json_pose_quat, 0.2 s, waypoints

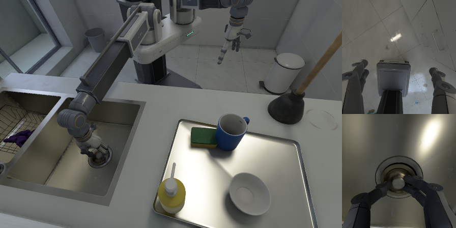R 376 -799 -2, 5 -5 -100, 70 71 0, 23, tips 0 -23 146, 12 18 146, -12 16 147. L 536 -61 205, 0 0 -100, 0 -100 0, 126, tips 0 75 145, 12 -74 147, -12 -74 147. Camera 852 -794 679, -45 44 -78, 73 68 -4
{"right": {"position": [0.376, -0.799, -0.002], "rotation": [0.034, 0.378, 0.925, -0.012], "gripper": 0.023, "thumb": [0.000, -0.023, 0.146], "index": [0.012, 0.018, 0.146], "middle": [-0.012, 0.016, 0.147]}, "left": {"position": [0.536, -0.061, 0.205], "rotation": [0.001, -1.000, 0.000, 0.001], "gripper": 0.126, "thumb": [0.000, 0.075, 0.145], "index": [0.012, -0.074, 0.147], "middle": [-0.012, -0.074, 0.147]}}

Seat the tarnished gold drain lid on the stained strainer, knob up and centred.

{"right": {"position": [0.376, -0.799, 0.010], "rotation": [0.035, 0.378, 0.925, -0.012], "gripper": 0.035, "thumb": [0.000, -0.031, 0.146], "index": [0.012, 0.027, 0.146], "middle": [-0.012, 0.028, 0.147]}}
